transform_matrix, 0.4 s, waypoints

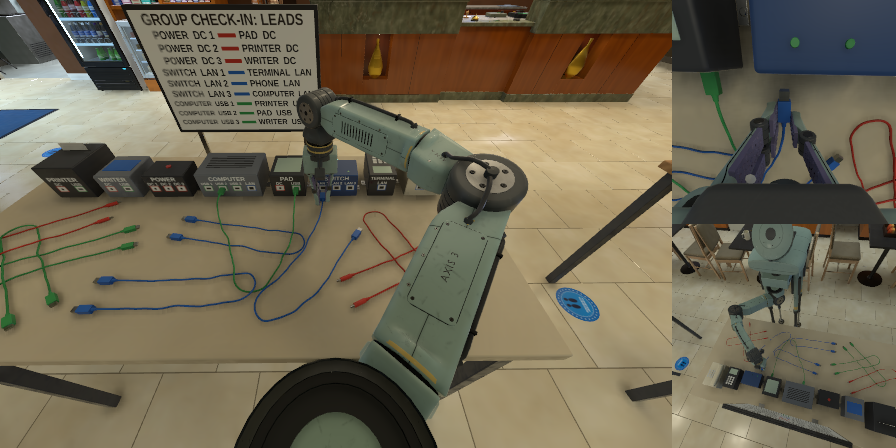R 779 38 850, 2 0 -100, 2 -100 0, 15. Base. Head 0 46. Camera 237 0 1293, 70 0 -72, 0 -100 0
matrix: 1.000 0.023 0.019 0.779 0.023 -1.000 0.001 0.038 0.019 -0.001 -1.000 0.850; gripper: 0.015
base: 0.000 0.000 0.000
head: -0.001 0.801

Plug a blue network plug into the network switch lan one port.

matrix: 0.999 0.019 0.026 0.786 0.019 -1.000 0.001 0.038 0.026 0.000 -1.000 0.848; gripper: 0.000
head: 0.001 0.801
